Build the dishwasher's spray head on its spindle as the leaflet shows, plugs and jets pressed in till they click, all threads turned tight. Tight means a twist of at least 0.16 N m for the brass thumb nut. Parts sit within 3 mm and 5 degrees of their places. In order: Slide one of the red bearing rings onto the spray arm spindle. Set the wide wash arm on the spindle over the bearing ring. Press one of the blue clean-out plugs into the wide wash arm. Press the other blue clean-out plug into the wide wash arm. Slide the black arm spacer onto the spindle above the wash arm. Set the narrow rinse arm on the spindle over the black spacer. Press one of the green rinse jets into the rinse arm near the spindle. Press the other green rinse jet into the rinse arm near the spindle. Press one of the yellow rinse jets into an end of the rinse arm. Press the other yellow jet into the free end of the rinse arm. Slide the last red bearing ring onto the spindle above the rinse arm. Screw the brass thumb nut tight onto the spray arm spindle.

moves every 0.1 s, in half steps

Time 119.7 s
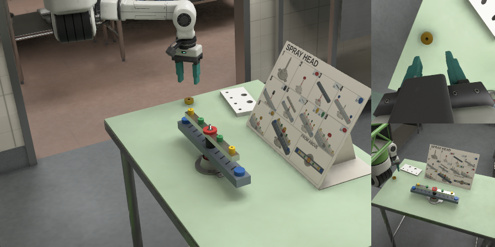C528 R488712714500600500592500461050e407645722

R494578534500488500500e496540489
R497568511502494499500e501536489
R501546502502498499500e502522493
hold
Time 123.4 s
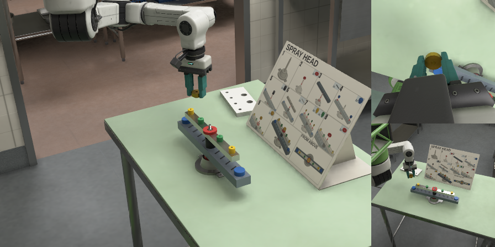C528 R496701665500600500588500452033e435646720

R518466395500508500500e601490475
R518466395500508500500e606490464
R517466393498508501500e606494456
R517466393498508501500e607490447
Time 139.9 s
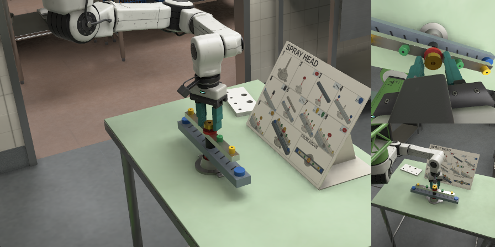C528 R505701613500600500579500439042e484644692

R497500499500394500500
R500498500500432500500
hold
hold
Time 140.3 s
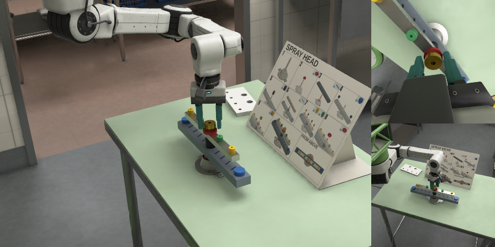C528 R505701613500600500600500495042e483648692

R499500498500500500484
hold
hold
hold
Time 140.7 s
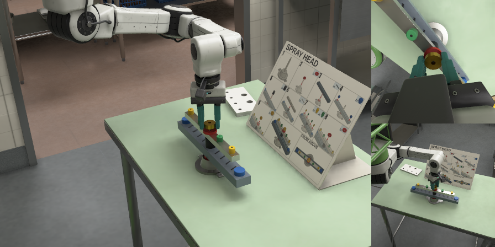C528 R505701612500600500600500495033e483648692

hold
hold
R500498500500508500500
R500498500500546500490e505482503
R500498500500586500500
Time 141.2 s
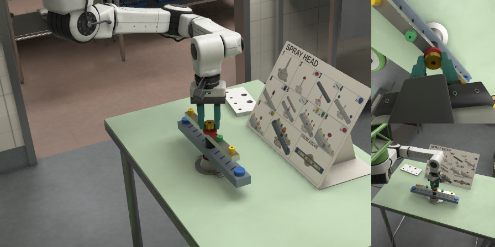C528 R505701612500600500599500489033e483647692

R500500500500608500500e508468504
R500500500500612500500
R500498500500612500500
R500498500499614498500e506472500
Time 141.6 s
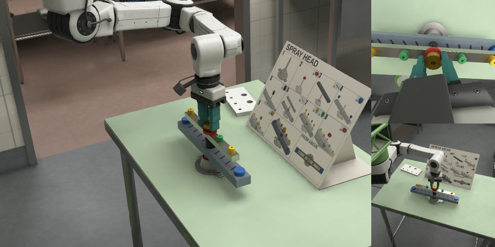C528 R504701612499600500556500417033e484641692

R500498500499614498500
R502498499500612500500e507468502
R502498499500612500500
R502498499499612498500
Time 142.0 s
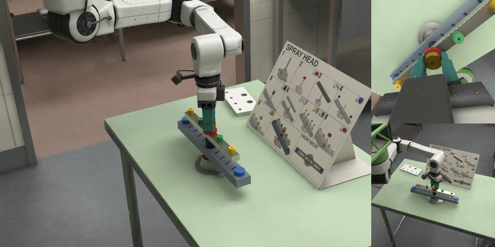C528 R504701613499600500477500403033e486635693

R502498499499614498500e505478496
R501500497499614498500
R501500497500612500500
R501500497500612500500e506478498
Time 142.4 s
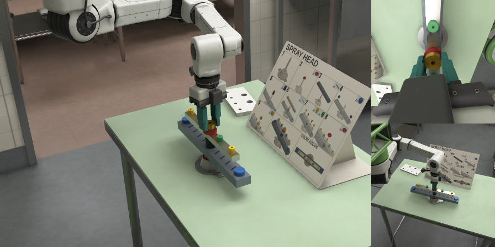C528 R504701613500600500413500451033e486631692

R499500498500612500500
R499500498499612498500
R499498498498614501500e502482499
R499498498500614500500
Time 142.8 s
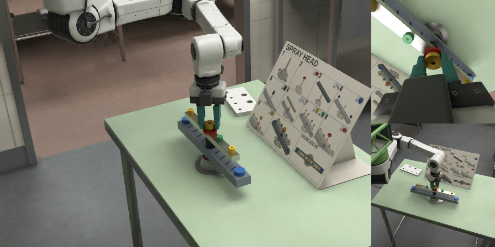C528 R505701613500600500402500520033e487627692

R499498498500612500500
R499498498500612500500e503486497
R499498498498614501500
R499498498498614501500e501484497
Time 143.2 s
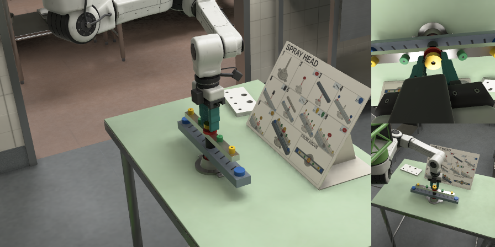C528 R505701613500600500458500591033e488624691

R497498499500612500500
R497500499500612500500
R497500499500612500500e503490497
R497500499500612500500
